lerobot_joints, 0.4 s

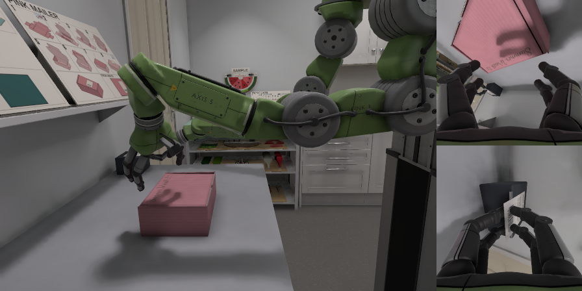R joints 24 24 20 44 56 -41 -41, 780 -403 937, 91 4 -42, 42 2 91, 3, tips 18 -10 146, 18 9 147, -18 9 147, -18 -9 147. L joints 2 2 70 40 77 -127 -75, 592 83 1017, 15 -51 -85, 64 70 -31, 100, tips 19 58 147, 18 -58 147, -18 -58 147, -18 57 147. Torso joints 750. Base. Camera 377 717 1215, 9 -97 -22, -100 -8 -4
{"right_j1.pos": 24.4, "right_j2.pos": 24.2, "right_j3.pos": 20.4, "right_j4.pos": 44.3, "right_j5.pos": 55.7, "right_j6.pos": -40.5, "right_j7.pos": -41.2, "right_grip.pos": 3, "right_thumb_x.pos": 18.1, "right_thumb_y.pos": -10.2, "right_thumb_z.pos": 146.3, "right_index_x.pos": 18.4, "right_index_y.pos": 9.1, "right_index_z.pos": 147.2, "right_middle_x.pos": -18.4, "right_middle_y.pos": 8.8, "right_middle_z.pos": 147.2, "right_ring_x.pos": -18.4, "right_ring_y.pos": -8.9, "right_ring_z.pos": 146.6, "left_j1.pos": 1.8, "left_j2.pos": 2.0, "left_j3.pos": 69.9, "left_j4.pos": 40.4, "left_j5.pos": 76.7, "left_j6.pos": -126.8, "left_j7.pos": -75.5, "left_grip.pos": 79, "left_thumb_x.pos": 18.5, "left_thumb_y.pos": 58.0, "left_thumb_z.pos": 146.8, "left_index_x.pos": 18.4, "left_index_y.pos": -57.8, "left_index_z.pos": 146.7, "left_middle_x.pos": -18.4, "left_middle_y.pos": -57.8, "left_middle_z.pos": 146.9, "left_ring_x.pos": -18.4, "left_ring_y.pos": 57.5, "left_ring_z.pos": 146.8, "t1.pos": 749.5, "forward.pos": 0.0, "left.pos": 0.0, "turn_left.pos": 0.0}

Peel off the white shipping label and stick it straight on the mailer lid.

{"right_j1.pos": 24.4, "right_j2.pos": 24.3, "right_j3.pos": 20.2, "right_j4.pos": 44.1, "right_j5.pos": 55.7, "right_j6.pos": -40.5, "right_j7.pos": -41.3, "right_grip.pos": 0, "right_thumb_x.pos": 18.1, "right_thumb_y.pos": -5.0, "right_thumb_z.pos": 146.3, "right_index_x.pos": 18.4, "right_index_y.pos": 4.5, "right_index_z.pos": 145.4, "right_middle_x.pos": -18.4, "right_middle_y.pos": 6.3, "right_middle_z.pos": 145.4, "right_ring_x.pos": -18.4, "right_ring_y.pos": -3.2, "right_ring_z.pos": 145.9, "left_j1.pos": 1.9, "left_j2.pos": 2.2, "left_j3.pos": 69.7, "left_j4.pos": 40.2, "left_j5.pos": 76.8, "left_j6.pos": -126.7, "left_j7.pos": -75.8, "left_grip.pos": 79, "left_thumb_x.pos": 18.5, "left_thumb_y.pos": 57.5, "left_thumb_z.pos": 146.3, "left_index_x.pos": 18.4, "left_index_y.pos": -57.2, "left_index_z.pos": 146.9, "left_middle_x.pos": -18.4, "left_middle_y.pos": -58.3, "left_middle_z.pos": 146.8, "left_ring_x.pos": -18.4, "left_ring_y.pos": 57.8, "left_ring_z.pos": 146.8, "t1.pos": 749.5, "forward.pos": 0.1, "left.pos": 0.0, "turn_left.pos": 0.0}
